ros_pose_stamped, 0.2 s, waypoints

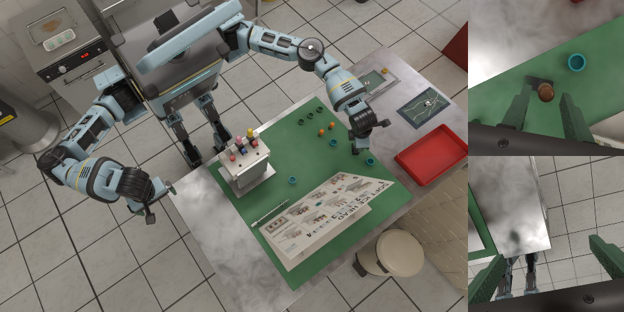R 482 -329 279, 0 0 -100, 0 -100 0, 110. L 683 446 94, 16 23 -96, 79 -62 -1, 39. Base. Camera 827 -195 1180, -34 16 -93, 56 82 -6
right_pose: {position: {x: 0.4815, y: -0.3287, z: 0.2786}, orientation: {x: 1.000, y: 0.000, z: 0.000, w: 0.000}}
right_gripper: {position: 0.1100}
left_pose: {position: {x: 0.6830, y: 0.4457, z: 0.0939}, orientation: {x: -0.890, y: -0.433, z: -0.126, w: 0.068}}
left_gripper: {position: 0.0387}
base: {forward: 0.0000, left: 0.0000, turn_left: 0.000}

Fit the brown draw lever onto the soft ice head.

right_pose: {position: {x: 0.4817, y: -0.3288, z: 0.2788}, orientation: {x: 1.000, y: 0.000, z: 0.000, w: 0.000}}
left_pose: {position: {x: 0.6866, y: 0.4500, z: 0.0729}, orientation: {x: -0.890, y: -0.432, z: -0.126, w: 0.068}}
